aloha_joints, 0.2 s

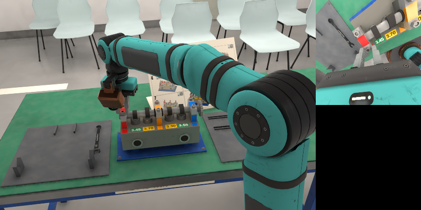R joints -36 3 96 0 80 -131, 569 374 961, 0 0 -100, -21 -98 0, 22. Camera -269 224 1500, 85 3 -53, 0 -100 -5
[-0.634, 0.056, 1.677, -0.001, 1.401, -2.294, 0.20]

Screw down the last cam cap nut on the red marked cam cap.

[-0.635, 0.056, 1.678, -0.001, 1.401, -2.374, 0.00]
